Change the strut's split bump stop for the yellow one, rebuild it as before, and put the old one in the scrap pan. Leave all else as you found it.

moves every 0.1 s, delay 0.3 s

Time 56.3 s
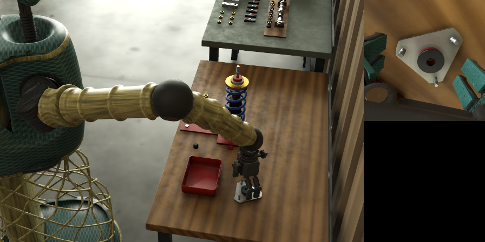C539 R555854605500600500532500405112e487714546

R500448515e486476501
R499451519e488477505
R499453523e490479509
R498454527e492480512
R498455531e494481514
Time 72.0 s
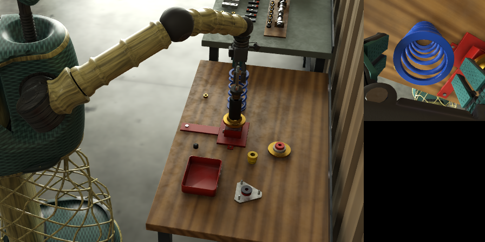C539 R556823737500600500497500400112e492715649

R496477496500503494500
R489472488500504490500
R482474478499506486500e469445494
R476479472498508484500e460443499
R475485472497507485500
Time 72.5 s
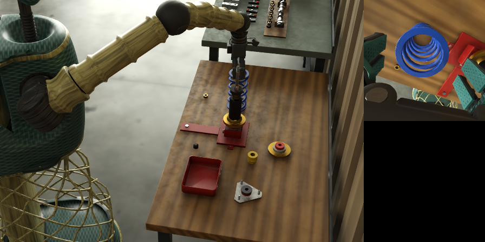C539 R554815735509600499493500400112e486703648

R484492482498504492500e478474500
R495498494e506498486
Re519510480
Re520513479
R498499499500500499463e516510480
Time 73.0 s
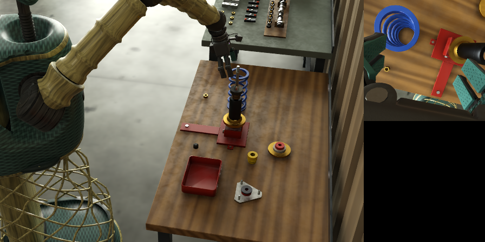C539 R545808724529596495483500401112e472684646

R489496487499503493500e498491488
R479495473497506487500e472469503
R474492466496507484500e454460518
R475492464496508484500e447463526
R485494462495508485500e459474519
